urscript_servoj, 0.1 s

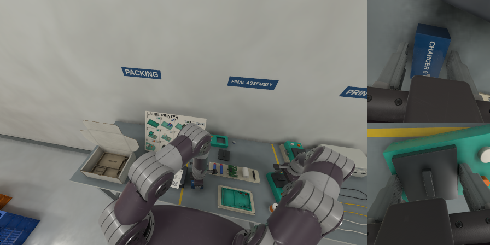R joints 38 64 12 68 0 36 42, 450 -492 61, 0 0 -100, -99 -17 0, 85. L joints -34 46 32 95 0 7 132, 347 -5 32, 0 0 -100, 99 14 0, 58. Torso joints 788. Base. Camera 23 13 867, 69 14 -71, 19 -98 0
servoj([0.6608, 1.1175, 0.2140, 1.1845, -0.0019, 0.6249, 0.7416]) # right
rq_move(24) # right
servoj([-0.5930, 0.7988, 0.5655, 1.6542, -0.0005, 0.1199, 2.3023]) # left
rq_move(98) # left
set_torso([0.788])
set_base([0.000, 0.000, 0.0000])

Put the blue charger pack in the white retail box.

servoj([0.6621, 1.1144, 0.2149, 1.1873, 0.0006, 0.6238, 0.7393]) # right
rq_move(32) # right
servoj([-0.5899, 0.7943, 0.5695, 1.6588, 0.0520, 0.1108, 2.2471]) # left
rq_move(106) # left
